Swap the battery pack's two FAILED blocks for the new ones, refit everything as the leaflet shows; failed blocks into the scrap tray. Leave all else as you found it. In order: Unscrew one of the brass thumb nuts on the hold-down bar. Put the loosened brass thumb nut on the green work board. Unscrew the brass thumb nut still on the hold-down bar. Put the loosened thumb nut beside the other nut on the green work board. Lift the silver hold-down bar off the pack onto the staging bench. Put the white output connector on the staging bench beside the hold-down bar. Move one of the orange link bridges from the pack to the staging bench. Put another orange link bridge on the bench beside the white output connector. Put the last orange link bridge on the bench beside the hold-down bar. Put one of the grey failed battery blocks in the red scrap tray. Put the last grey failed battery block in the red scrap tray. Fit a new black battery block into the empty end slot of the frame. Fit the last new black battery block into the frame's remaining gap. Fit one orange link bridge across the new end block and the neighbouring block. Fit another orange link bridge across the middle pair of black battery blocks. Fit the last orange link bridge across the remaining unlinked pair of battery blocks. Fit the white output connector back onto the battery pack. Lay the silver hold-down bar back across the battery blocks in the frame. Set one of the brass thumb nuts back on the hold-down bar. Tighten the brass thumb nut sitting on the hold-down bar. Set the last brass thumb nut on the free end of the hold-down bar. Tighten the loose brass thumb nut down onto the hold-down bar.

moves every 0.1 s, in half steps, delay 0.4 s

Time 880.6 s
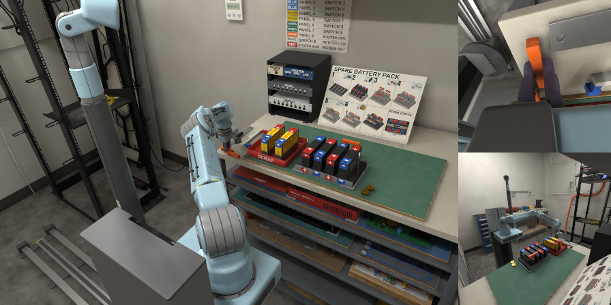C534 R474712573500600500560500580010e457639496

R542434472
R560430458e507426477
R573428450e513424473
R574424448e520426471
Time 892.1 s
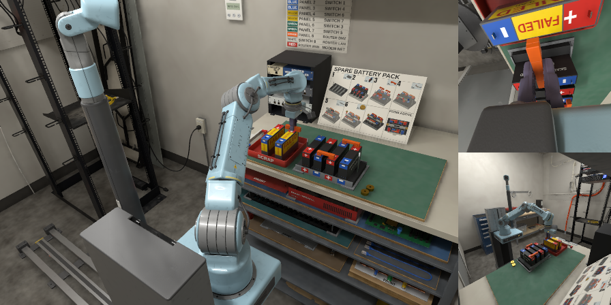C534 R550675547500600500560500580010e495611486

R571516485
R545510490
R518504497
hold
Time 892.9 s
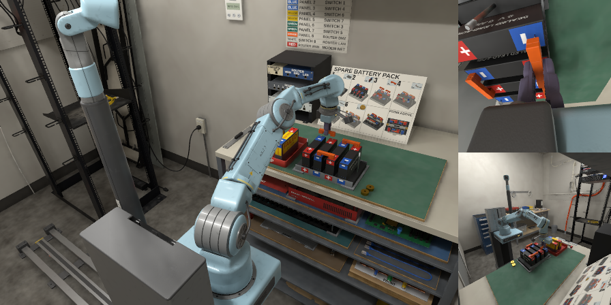C534 R580679540500600500560500580010e522625483

R501522502
R500516500
hold
R500502500
hold
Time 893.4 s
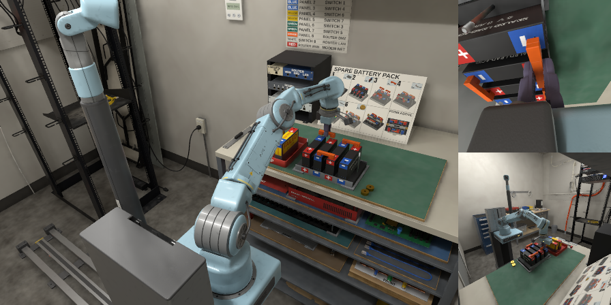C534 R580681541500600500560500580010e522626483

hold
R500510500
R498520501
R498526501
R498530501498498501500
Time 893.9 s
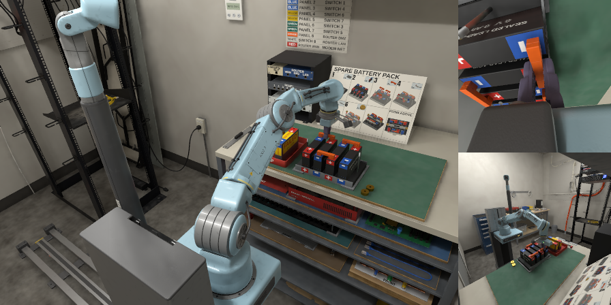C534 R580684541500600500560500580010e522626484

R498524501
R498514501
R498504501
R498496501
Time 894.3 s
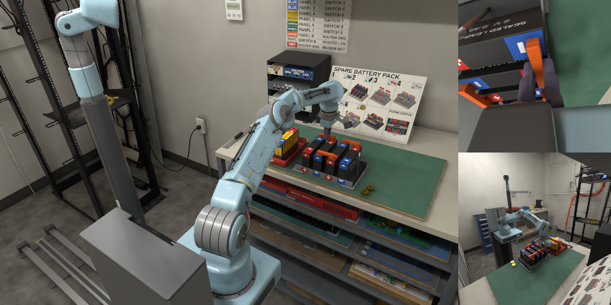C534 R580684541501600501560499580010e522627484

R498494501
hold
R498492501
hold
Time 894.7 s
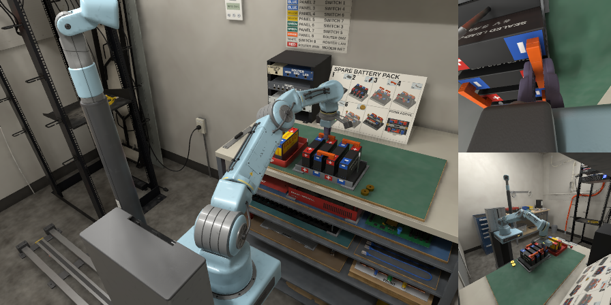C534 R580684541500600501560499580010e522627484

R498492501500500500510
hold
hold
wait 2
R499492498
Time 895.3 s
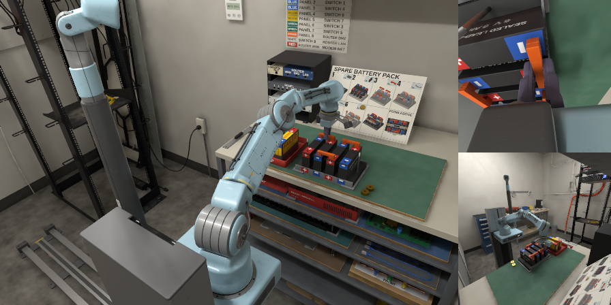C534 R580684541500600500560500580010e522627484

R499480496
R497462497500502500500
R498454501500510500500
R499466502500526500500
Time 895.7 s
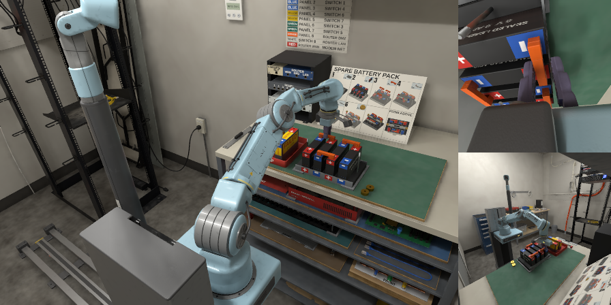C534 R580683541500600500560500580020e522626484

R497484503500546500500
R494496506500568500500e491514511
R492500507500586500500
R492504509500594500500
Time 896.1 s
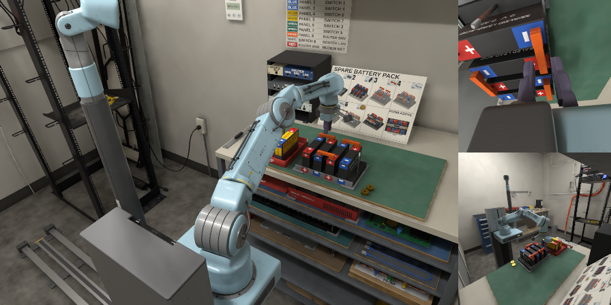C534 R580676540500600500563500578020e522624482

R494502506500598500503
R492504507500598500500
R490504509500598500500
R492504509498598501500
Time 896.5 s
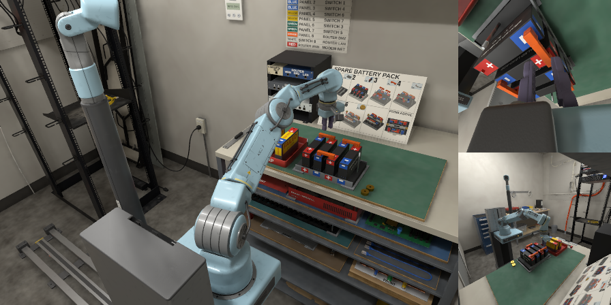C534 R579674541500600500588500548020e521625484

R494502506498598501500
R492502507500598500500e489516512
R490502507500598500503e487518512
R492504509499598498500
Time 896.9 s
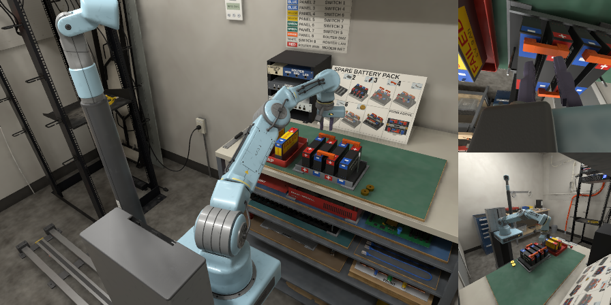C534 R577674543500600500595500467023e519628486

R494504508500598500504
R492502509500598500500
R492504507500598500505
R492504507500598500500
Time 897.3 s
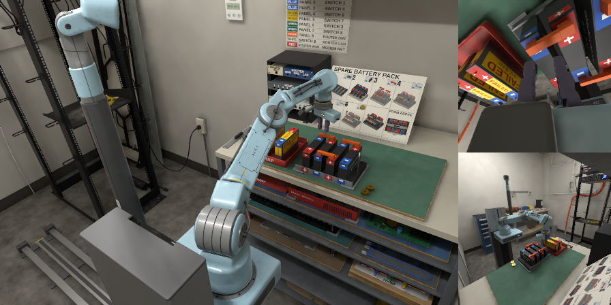C534 R575675545500600500547500412023e517631488

R492502507500598500500
R494504506499600498500e496518507
R492504509500598500503e497520505
R492504509500598500500e497518503
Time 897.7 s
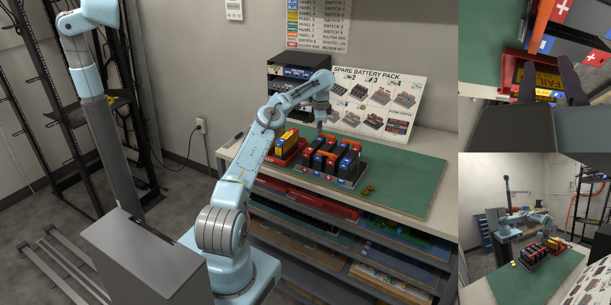C534 R573676546500600500475500403028e516634489

R494502506500598500500
R492504507499600498500
R494504508501596498500
R492504509502590499500
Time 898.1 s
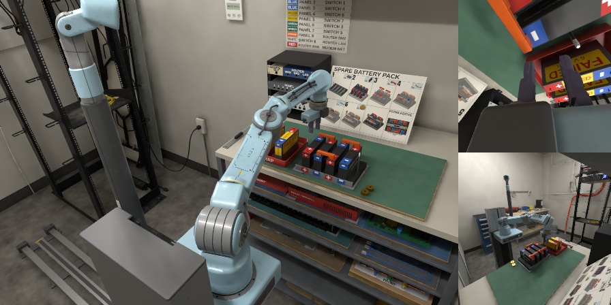C534 R571676548500600500416500445032e515638490

R494502506500580500503
R497502503500558500500
R497500503500538500500
R499500502500518500500
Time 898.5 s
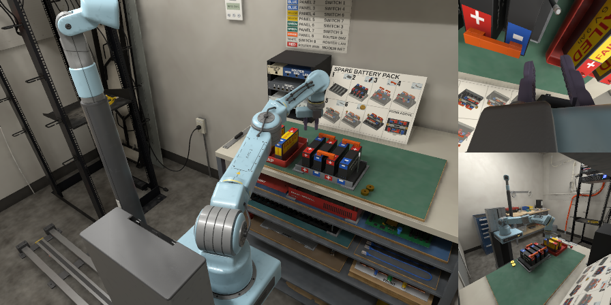C534 R570677550500600500401500516031e515640491

hold
hold
hold
B500503500
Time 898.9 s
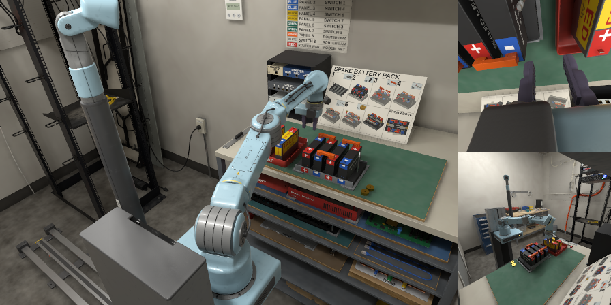C534 R569677551500600500419500559035e515641491

B500511500
R498500501 B500522500
B500533500
B500543500
B500551500
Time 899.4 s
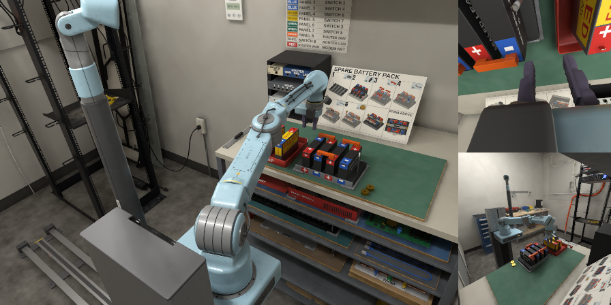C534 R569677551500600500420500560034e515641491

B501557500
B501561501
B500563501
B500563500
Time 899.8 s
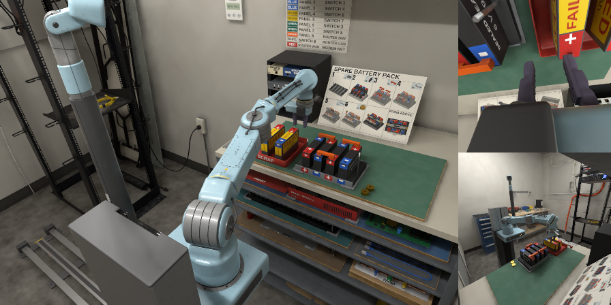C534 R560677557500600500420500560034e504641499

B501560500
B501556500
B500549500
B500541500
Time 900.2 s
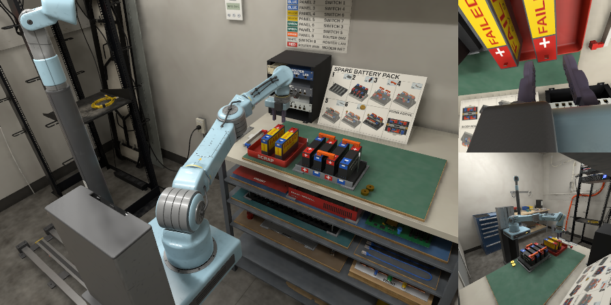C534 R537677575500600500420500560034e483641515

B501532500
B501522500
B500510500
hold
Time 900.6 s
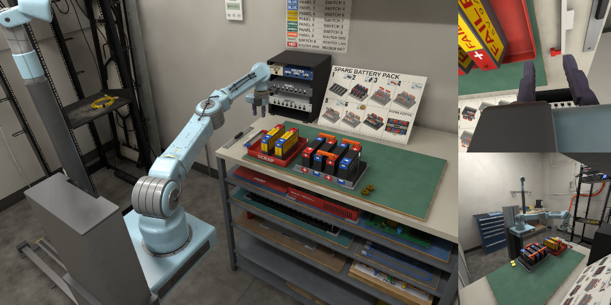C534 R517677590500600500420500560035e463641530

hold
hold
hold
hold
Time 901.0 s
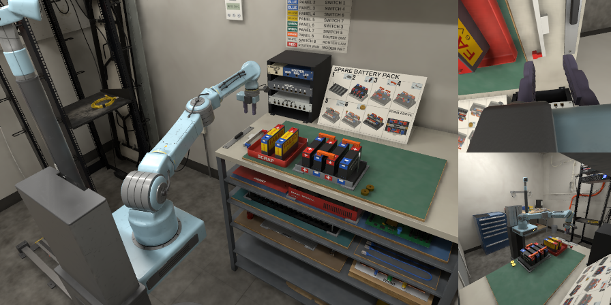C534 R508677596500600500420500560035e455641537

R500514500
R500530500
R499548502
R499558502
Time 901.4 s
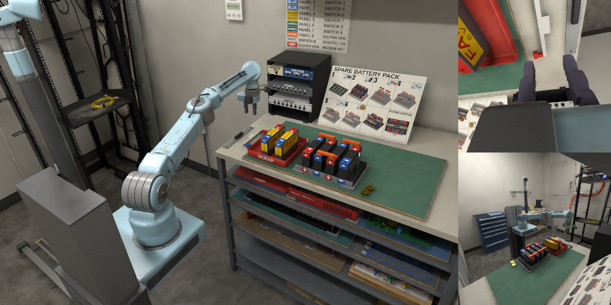C534 R509677596500600500420500560034e456641536

R499562502
R499560502
R501560502
R500562500
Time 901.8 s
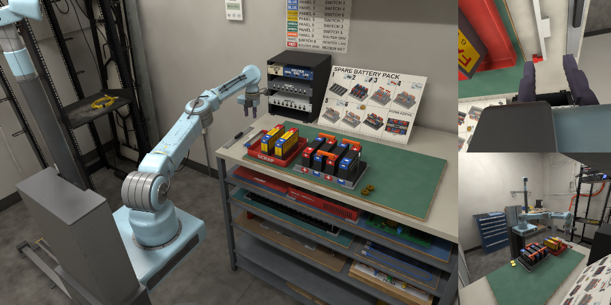C534 R509683596500600500420500560034e453644538

R498562501
R497560503
R497548503
R495534504e495526504
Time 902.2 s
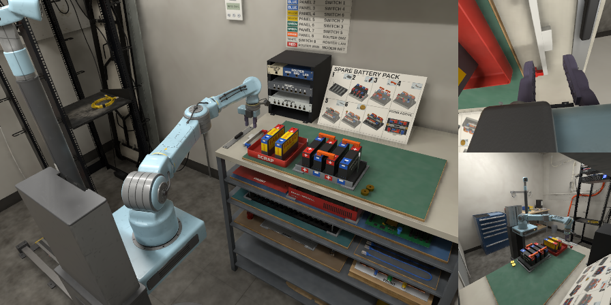C534 R509697597500600500420500560034e451651540

R497516503
hold
hold
hold
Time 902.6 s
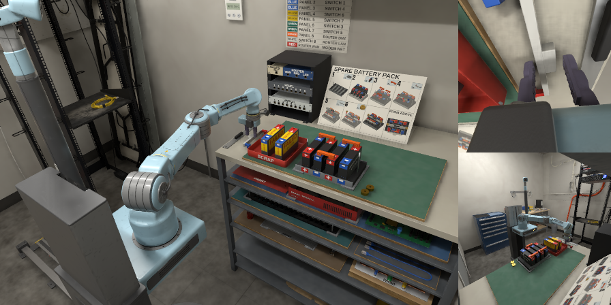C534 R508709597500600500420500560034e450658540

R498500501500500500465
hold
R500500500
hold
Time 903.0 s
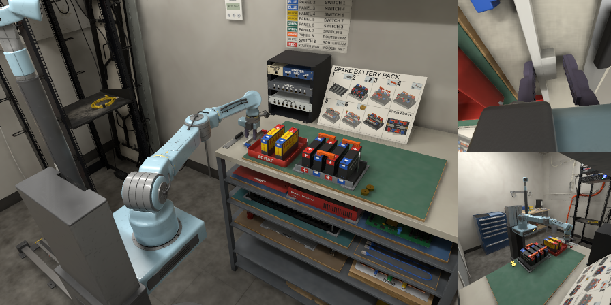C534 R508711597500600500420500560034e450660540

hold
hold
hold
hold
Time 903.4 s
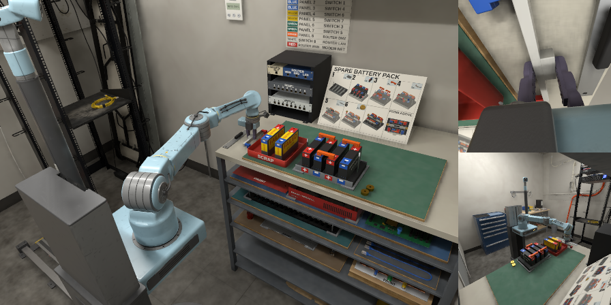C534 R508711598500600500420500560024e450660540

hold
hold
R502500499
hold
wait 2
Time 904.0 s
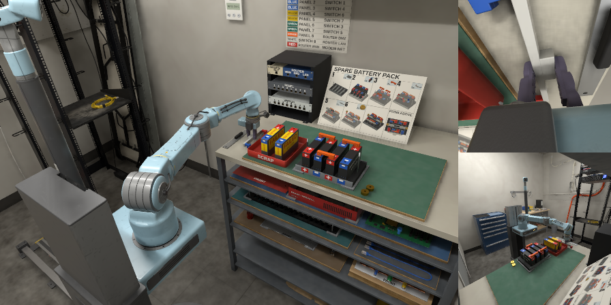C534 R508711598500600500420500560023e450660540

R499486498
R501470498500498500500
R506450492500496500500
R513434481500492500500
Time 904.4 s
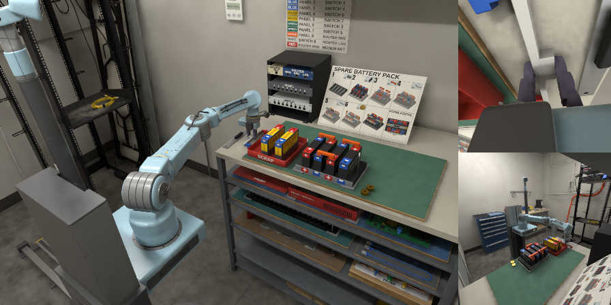C534 R508711597500600500420500560023e450660540

R521414466500484500500
R530406453500476500500
R539408442500472500500e508440491
R546416431498468501500
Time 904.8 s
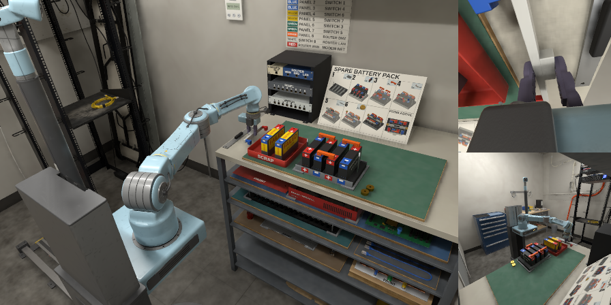C534 R509704596500600500419500558023e449657540

R552436419498462501500
R560456408500456500500
R563476405500454500500
R566488400498454501500
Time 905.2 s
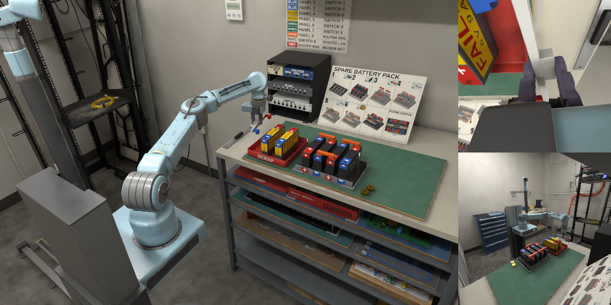C534 R516684585500600500409500542023e449644539

R567494398498452501500e535470472
R565494398500450500500e543472470
R566494400500450500500
R564492401498452501500
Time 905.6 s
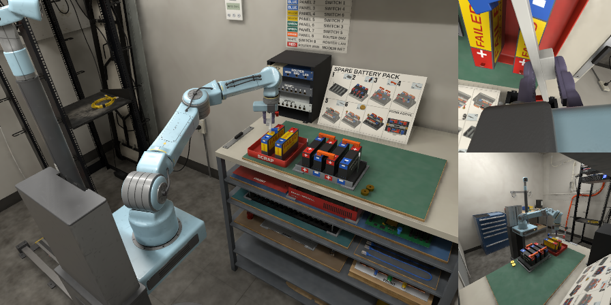C534 R529676566500600500401500510023e453632535

R558494411498458501500
R551496421500462500500
R554498418500460500500
R558498409500456500500e554488452
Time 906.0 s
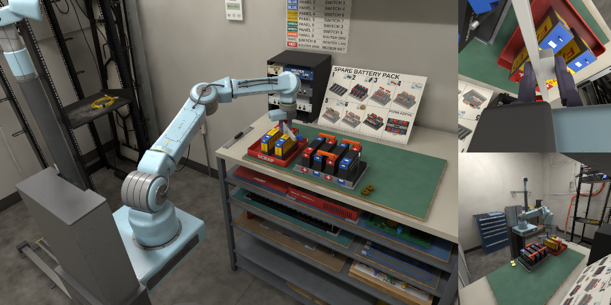C534 R544675544500600500404500473023e462625528

R560500404500454500500e557492447
R558504411500456500500e556494443
R549508426500466500500e546500452
R534514448500476500500
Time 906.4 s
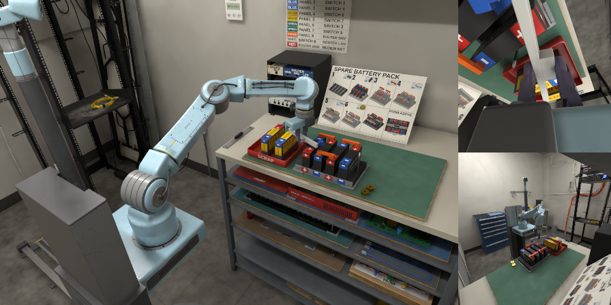C534 R556674525500600500417500445023e473620519

R516520472500486500500
R507522488500494500500
R503514497
hold
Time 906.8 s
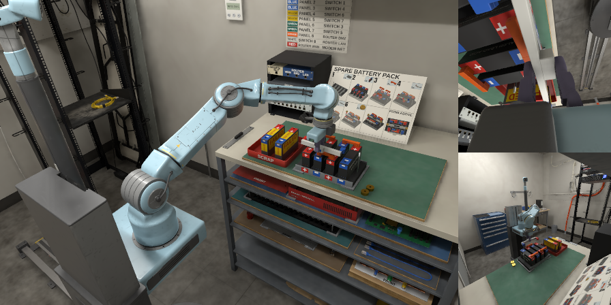C534 R568675508500600500436500423023e485618507

hold
hold
R496508499499500498500
R494518500499500496500
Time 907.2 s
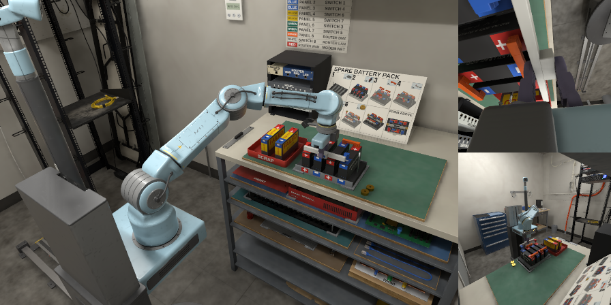C534 R569679505500600500440500420023e488620505

R496520499
R499516498
R500510500
hold
hold
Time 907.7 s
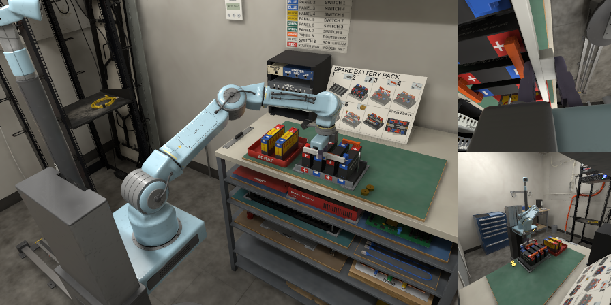C534 R569680505501600500440500420023e487620507

hold
R500510500
R500520500
R498524499
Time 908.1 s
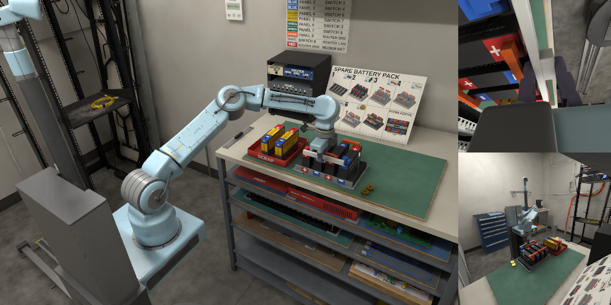C534 R568683505501600500440501420023e487621507

R498530499
R498522499
R498512499
R498502499
